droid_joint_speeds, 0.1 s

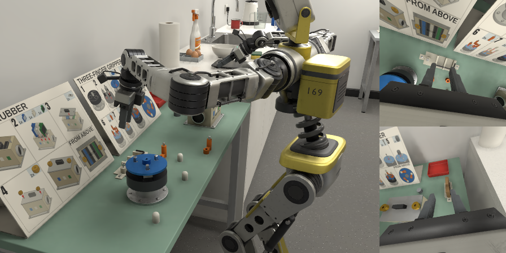R joints 54 88 -53 128 -111 40 26, 471 -286 205, 75 32 -58, 39 -92 0, 37. L joints 120 83 -114 111 -91 81 49, 418 402 162, 25 0 -97, 35 -93 9, 33. Torso joints 368. Base. Camera -350 1177 603, 51 -76 -39, -83 -56 1

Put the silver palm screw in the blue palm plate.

[0.00, -0.01, 0.00, -0.01, 0.00, 0.00, 0.00, 0.66, -0.15, -0.01, -0.08, -0.10, -0.05, -0.01, 0.08, 0.70, 0.000, 0.000, 0.000, 0.00]
